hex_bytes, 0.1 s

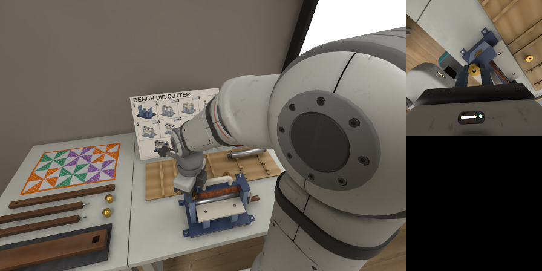R -36 529 359, 0 100 1, 40 -1 92, 27. Base. Camera 1500, 0 63 77, 100 0 0

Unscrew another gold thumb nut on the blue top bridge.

8067FC8028007FC68BFFF800800800
